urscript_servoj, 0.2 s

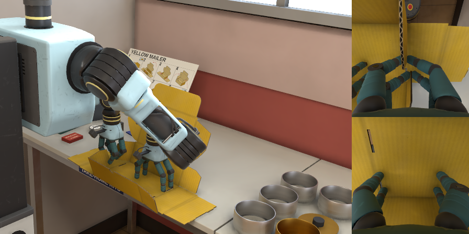R joints 39 22 -68 89 44 -87 -30, 416 -62 795, 0 0 -100, 0 100 0, 103, tips 19 -60 131, 19 59 131, -19 59 131, -19 -59 131. L joints 36 34 -65 104 46 -90 -33, 392 118 818, 0 0 -100, 4 100 0, 0, tips 19 -1 127, 19 -15 129, -19 -6 126, -19 8 127. Torso joints 759. Base. Camera -592 -978 1520, 72 60 -35, 65 -76 6
servoj([0.6832, 0.3783, -1.1951, 1.5549, 0.7663, -1.5228, -0.5323]) # right
rq_move(20) # right
set_thumb([0.019, -0.060, 0.131]) # right
set_index([0.019, 0.059, 0.131]) # right
set_middle([-0.019, 0.059, 0.131]) # right
set_ring([-0.019, -0.059, 0.131]) # right
servoj([0.6216, 0.5999, -1.1334, 1.8123, 0.8093, -1.5658, -0.5714]) # left
rq_move(255) # left
set_thumb([0.019, -0.001, 0.127]) # left
set_index([0.019, -0.015, 0.129]) # left
set_middle([-0.019, -0.006, 0.126]) # left
set_ring([-0.019, 0.008, 0.127]) # left
set_torso([0.759])
set_base([0.000, 0.000, 0.0000])

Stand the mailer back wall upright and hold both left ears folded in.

servoj([0.6743, 0.3746, -1.2039, 1.5297, 0.7591, -1.4981, -0.5454]) # right
rq_move(27) # right
set_thumb([0.019, -0.058, 0.131]) # right
set_index([0.019, 0.057, 0.132]) # right
set_middle([-0.019, 0.058, 0.132]) # right
set_ring([-0.019, -0.058, 0.132]) # right
servoj([0.6232, 0.5981, -1.1327, 1.8096, 0.8109, -1.5675, -0.5723]) # left
set_thumb([0.019, -0.014, 0.119]) # left
set_index([0.019, -0.001, 0.124]) # left
set_middle([-0.019, 0.006, 0.119]) # left
set_ring([-0.019, -0.003, 0.121]) # left
set_torso([0.758])
